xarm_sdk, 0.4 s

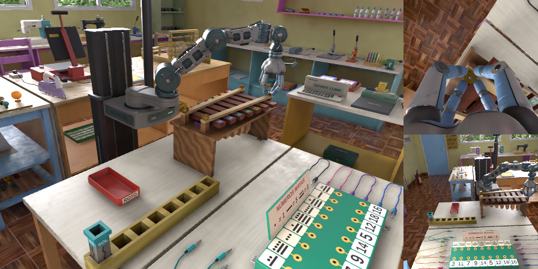R 562 385 256, 0 0 -100, -19 -98 0, 27, tips 0 -23 157, 22 0 157, 0 23 158, -23 0 157. Base. Camera 1126 -845 642, -56 71 -44, 77 64 5
arm.set_servo_cartesian([561.6, 385.5, 256.3, 179.9, -0.1, -11.2])
arm.set_gripper_position(141)
arm.move_thumb(0.0, -22.8, 156.6)
arm.move_index(22.3, 0.0, 157.1)
arm.move_middle(0.0, 22.8, 157.6)
arm.move_ring(-23.3, 0.0, 157.1)
base.move(0.0, 0.0, 0.0)

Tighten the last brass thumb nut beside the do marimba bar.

arm.set_servo_cartesian([561.6, 385.1, 256.7, 179.9, 0.0, 37.6])
arm.set_gripper_position(168)
arm.move_thumb(0.0, -25.3, 156.5)
arm.move_index(25.7, 0.0, 157.0)
arm.move_middle(0.0, 26.1, 157.6)
arm.move_ring(-25.8, 0.0, 157.0)
